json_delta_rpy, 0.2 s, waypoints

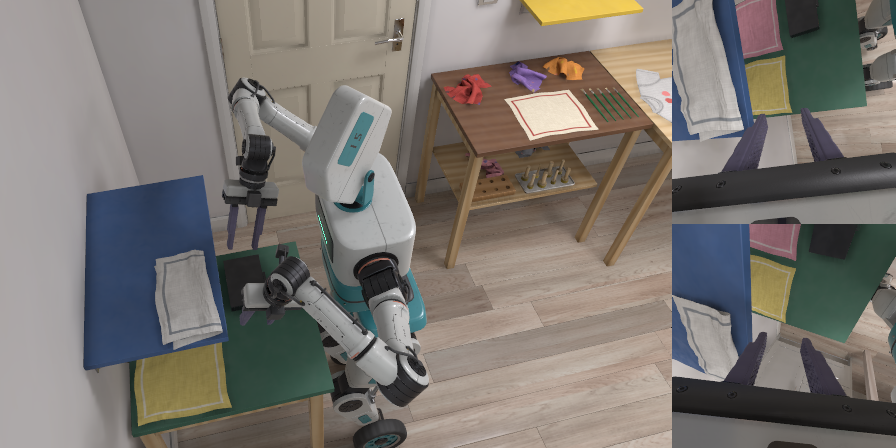R 364 26 1197, 29 37 -88, -95 0 -31, 52. L 363 253 1196, 30 -26 -92, -95 0 -31, 52. Base. Camera 378 1025 2419, -16 -63 -76, -97 24 1

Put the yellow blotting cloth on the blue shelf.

{"right": {"position": {"x": 0.1, "y": 0.1, "z": -18.6}}, "left": {"position": {"x": 0.2, "y": 0.0, "z": -18.7}}, "base": {"forward": -0.1, "left": 0.0, "turn_left": 0.0}}
